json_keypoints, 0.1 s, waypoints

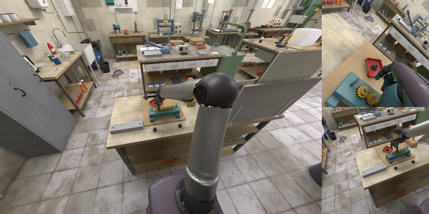R 618 51 147, 1 -1 -100, 100 7 1, 45, tips 15 6 124, 15 88 126, 6 43 74, -10 40 65, -21 39 59. Base. Camera 23 138 709, 71 -14 -69, -19 -98 0
{"arm": {"points": [616.1, 51.4, 267.4, 585.4, 48.2, 147.0, 649.7, 53.0, 147.8], "thumb": [15.4, 6.1, 124.3], "index": [15.4, 87.8, 125.5], "middle": [6.0, 43.5, 73.9], "ring": [-10.0, 40.1, 65.2], "little": [-21.4, 39.1, 58.9]}, "base": [0.0, 0.0, 0.000]}

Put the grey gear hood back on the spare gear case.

{"arm": {"points": [593.1, 134.0, 261.3, 562.4, 130.6, 141.0, 626.6, 135.6, 141.7], "index": [15.4, 88.0, 125.5], "middle": [5.8, 43.5, 73.0], "ring": [-10.0, 40.2, 66.0], "little": [-21.1, 39.1, 58.9]}, "base": [0.1, -0.3, 0.000]}
